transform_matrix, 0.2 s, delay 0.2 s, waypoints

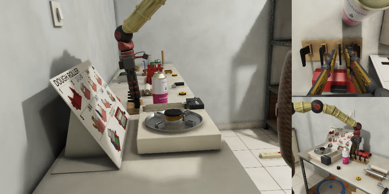R 795 -155 76, -9 -4 -99, -49 87 1, 22. Base. Camera 244 832 371, 43 -86 -27, -90 -43 -7
matrix: -0.868 -0.488 -0.095 0.795 -0.486 0.873 -0.041 -0.155 0.102 0.011 -0.995 0.076; gripper: 0.022
base: 0.000 0.000 0.000

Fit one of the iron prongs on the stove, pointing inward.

matrix: -0.865 -0.496 -0.081 0.795 -0.494 0.868 -0.046 -0.156 0.093 0.000 -0.996 0.056
